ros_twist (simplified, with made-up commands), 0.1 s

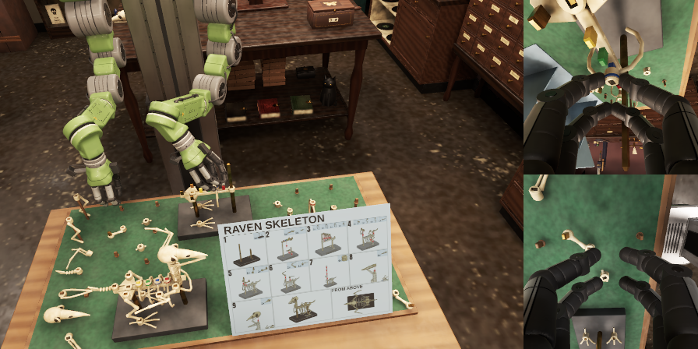R 484 -197 133, 0 0 -100, -100 1 0, 19, tips 18 -17 147, 18 17 147, -18 17 147, -18 -18 146. L 528 136 183, 25 48 -84, -91 41 -3, 11, tips 18 15 147, 18 -13 148, -18 -4 146, -18 7 146. Base. Camera 1360 179 979, -72 8 -69, 14 99 -4

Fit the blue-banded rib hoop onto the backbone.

right_twist: {linear: {x: 0.000, y: 0.000, z: 0.000}, angular: {x: 0.00, y: 0.00, z: 0.00}}
right_gripper: {position: 0.018}
right_thumb: {thumb_x: 0.000, thumb_y: 0.000, thumb_z: 0.000}
right_index: {index_x: 0.000, index_y: 0.000, index_z: 0.000}
right_middle: {middle_x: 0.000, middle_y: 0.000, middle_z: 0.000}
right_ring: {ring_x: 0.000, ring_y: 0.000, ring_z: 0.000}
left_twist: {linear: {x: -0.002, y: 0.005, z: -0.022}, angular: {x: 0.00, y: 0.00, z: 0.00}}
left_gripper: {position: 0.000}
left_thumb: {thumb_x: 0.000, thumb_y: 0.000, thumb_z: 0.000}
left_index: {index_x: 0.000, index_y: 0.000, index_z: 0.000}
left_middle: {middle_x: 0.000, middle_y: 0.000, middle_z: 0.000}
left_ring: {ring_x: 0.000, ring_y: 0.000, ring_z: 0.000}
cmd_vel: {linear: {x: 0.000, y: 0.000}, angular: {z: 0.00}}
